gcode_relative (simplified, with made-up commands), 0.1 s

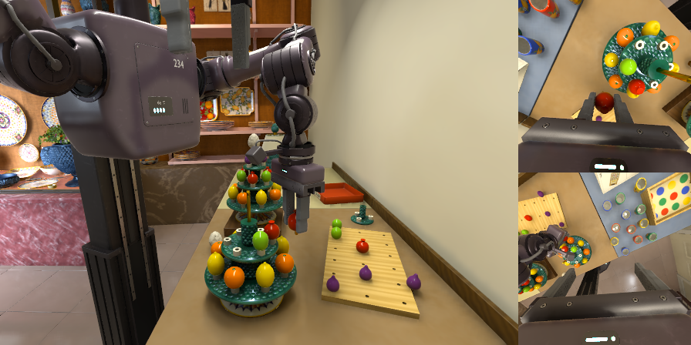R 393 -207 1352, 0 0 -100, 0 -100 0, 110. L 435 -20 1068, 0 0 -100, -77 64 0, 32. Base. Camera 562 -474 1290, -39 89 -25, 92 40 -2

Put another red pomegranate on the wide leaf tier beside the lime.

T2 G91 G1 X-18.9 Y-11.0 Z8.7 A0.2 B-0.2 C-0.7 S0.0
